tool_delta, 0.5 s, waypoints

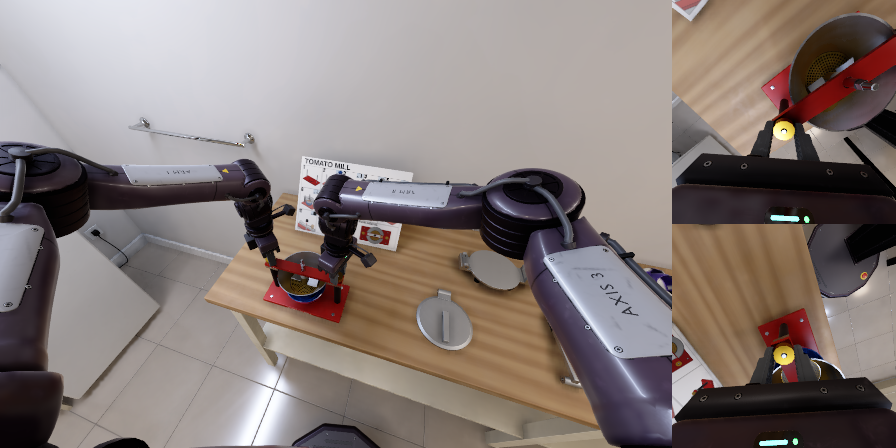R 6 572 369, 0 100 0, -56 0 -83, 28. L -195 572 430, 0 100 0, 52 0 -85, 29. Base. Head 4 45. Camera 732, 0 71 71, 100 0 0

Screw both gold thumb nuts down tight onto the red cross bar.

R499500500500500563491 L500500500500500500492 B500500500
